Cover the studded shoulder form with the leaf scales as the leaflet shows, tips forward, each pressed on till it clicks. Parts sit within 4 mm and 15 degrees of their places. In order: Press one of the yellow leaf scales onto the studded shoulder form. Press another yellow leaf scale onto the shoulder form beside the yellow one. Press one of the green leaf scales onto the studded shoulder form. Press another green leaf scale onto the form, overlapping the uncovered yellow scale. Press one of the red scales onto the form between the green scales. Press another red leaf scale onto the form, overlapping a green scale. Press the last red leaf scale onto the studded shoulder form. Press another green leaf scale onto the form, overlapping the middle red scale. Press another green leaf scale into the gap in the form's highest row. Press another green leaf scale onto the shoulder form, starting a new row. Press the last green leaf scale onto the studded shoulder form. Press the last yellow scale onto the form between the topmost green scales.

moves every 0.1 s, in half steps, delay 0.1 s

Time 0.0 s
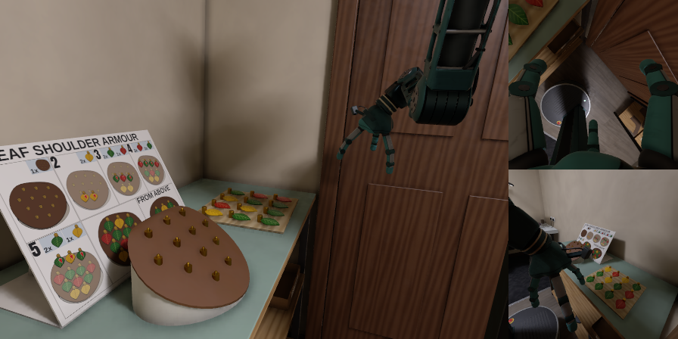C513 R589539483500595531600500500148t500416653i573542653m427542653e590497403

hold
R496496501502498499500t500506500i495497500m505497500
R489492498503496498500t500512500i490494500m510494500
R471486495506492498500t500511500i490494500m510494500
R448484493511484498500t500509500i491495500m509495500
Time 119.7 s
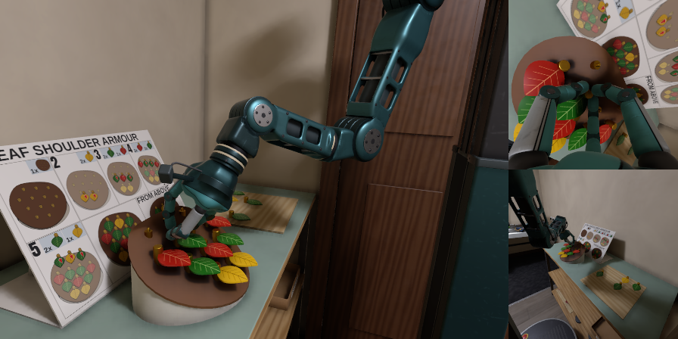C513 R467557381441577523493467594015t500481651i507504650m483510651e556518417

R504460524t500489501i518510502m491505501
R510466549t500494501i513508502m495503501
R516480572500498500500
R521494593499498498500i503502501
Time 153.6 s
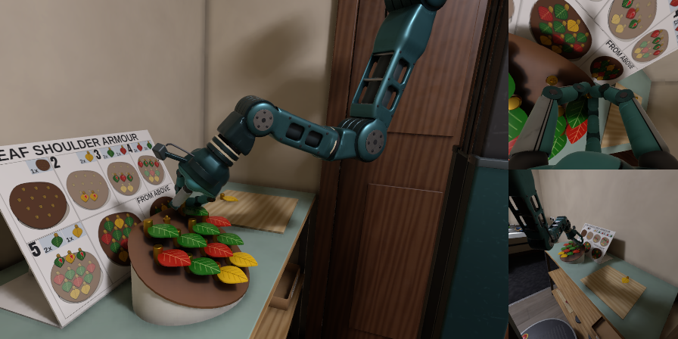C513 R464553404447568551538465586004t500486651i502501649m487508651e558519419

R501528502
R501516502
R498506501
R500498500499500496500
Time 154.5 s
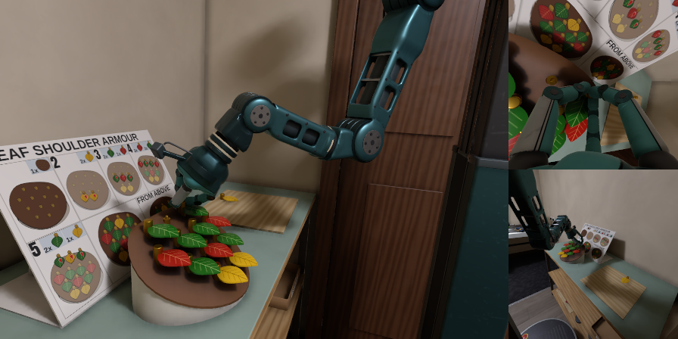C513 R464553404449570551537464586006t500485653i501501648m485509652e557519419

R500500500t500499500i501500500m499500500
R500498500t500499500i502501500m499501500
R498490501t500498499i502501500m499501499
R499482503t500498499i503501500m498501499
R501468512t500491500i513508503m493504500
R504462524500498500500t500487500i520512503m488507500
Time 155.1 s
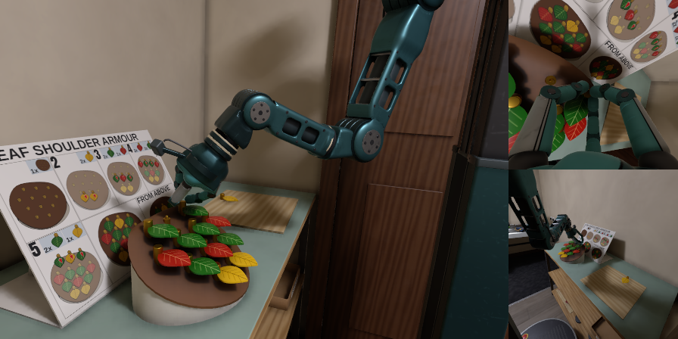C513 R464549405450570551537464586015t500480652i506503649m482510652e557519419

R505468545500494500500t500490500i519511503m491505501
R506482569499490498500t500495500m496502501
R508496592499488498500
R511504604499488498500i503502501
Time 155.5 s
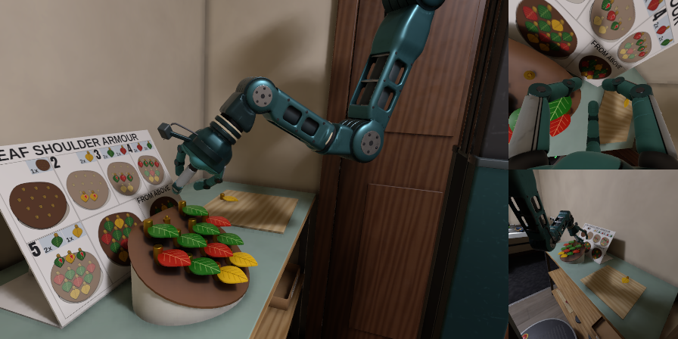C513 R465545415447570548532464588041t500471652i524514652m474515653e560521425

R512512609499488498500
R512516609499488498500
R511520607500488500500
R511522607500488500500
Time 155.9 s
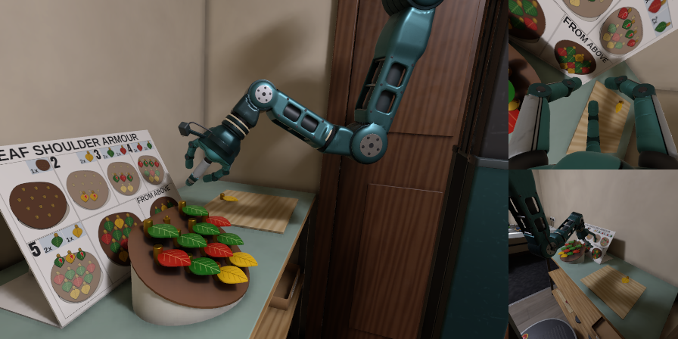C513 R467547437444571542524465591043t500470652i525515653m474515653e566522432

R511524607501486497500
R509524608501486497500
R508526606499488498500
R511528607499488498500
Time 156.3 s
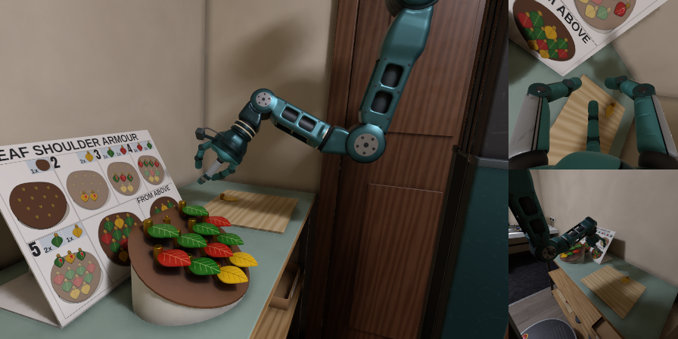C513 R470553462441572535513466593043t500470652i526515653m474515653e566522437

R511528604501488497500
R510530605502488499500
R509532604501488497500
R510534605499488498500
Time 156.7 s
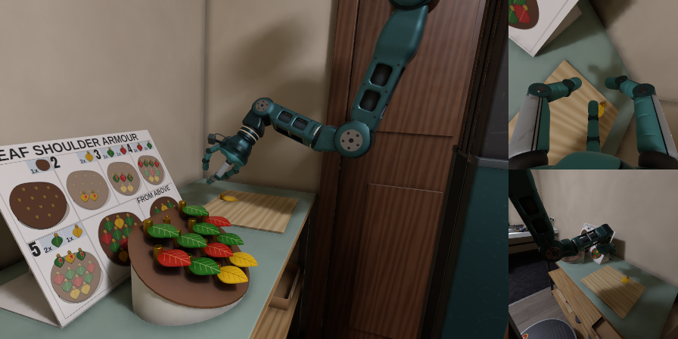C513 R472559483439573530505466594043t500470652i526515653m474515653e562520446

R510536605499488498500
R511538600501488497500
R510540591501488497500
R507542580501490497500
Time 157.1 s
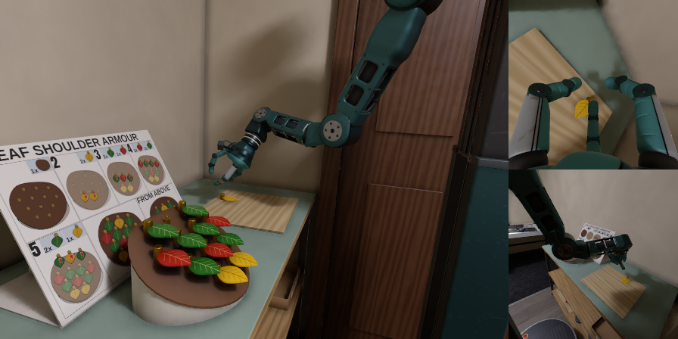C513 R473566501437574524497466594043t500470652i526515653m474515653e556515459

R506544561
R506542540500496500500
R504534519
R502522506
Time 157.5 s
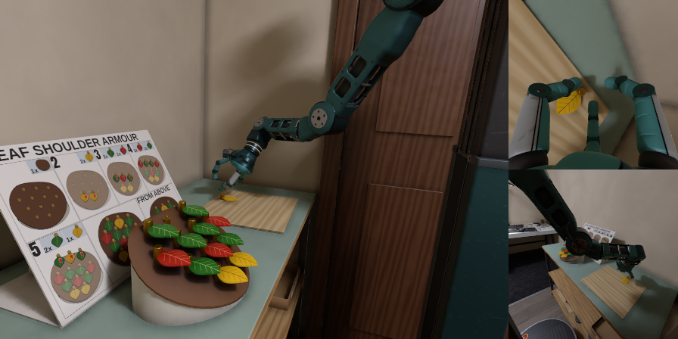C513 R475574512436574521492467594043t500470652i526515653m474515653e551509469

hold
R501504497
hold
hold
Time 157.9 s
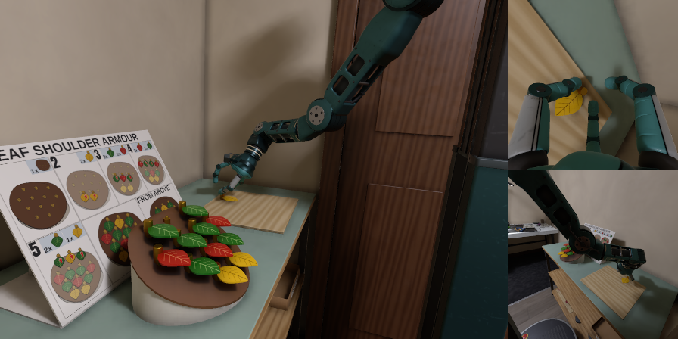C513 R475576513436574521492467594043t500470652i526515653m474515653e551508469

hold
R500500500
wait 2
R500506500t500505500i495497500m505497500
R500514500
R500520500t500505500i495497500m505497500
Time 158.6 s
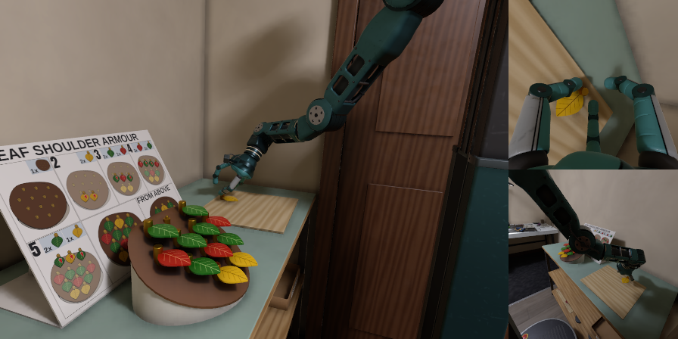C513 R475578513436574521492467594034t500475652i522513653m478513653e551508469

R498522501t500505500i495497500m505497500
R500520500t500505500i495497500m505497500
R500514500t500505500i495497500m505497500
Rt500505500i495497499m506497499
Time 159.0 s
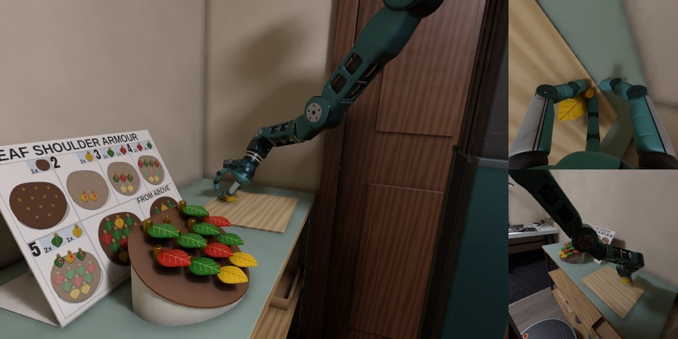C513 R475582513436574521492467594023t500480652i517510653m483510653e549506471

Rt500505500i495497499m505497499
R500500500t500505500i495497500m505497500
Rt500499500m501500500
Ri496498500m500500499
